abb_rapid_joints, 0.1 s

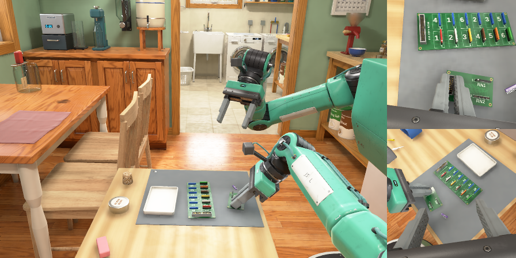R joints 58 24 -36 120 -115 95 13, 552 -36 193, 37 57 -74, 84 -54 1, 70. L joints 69 42 -81 128 39 -83 -107, 545 114 20, 60 -13 -79, -20 -98 1, 8. Torso joints 487. Camera 662 802 498, 0 -93 -37, -100 -1 2
T_ROB_R: MoveAbsJ [58.2,23.9,-36.4,119.9,-115.1,95.3,13.0], vmax, fine, tool0;
T_ROB_R: g_MoveTo 70.0;
T_ROB_L: MoveAbsJ [69.2,42.4,-81.1,128.5,38.5,-83.4,-106.7], vmax, fine, tool0;
T_ROB_L: g_MoveTo 8.1;
Set_torso [486.9];

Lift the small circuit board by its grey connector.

T_ROB_L: MoveAbsJ [69.6,42.5,-80.8,128.6,39.1,-83.7,-106.8], vmax, fine, tool0;
T_ROB_L: g_MoveTo 0.0;
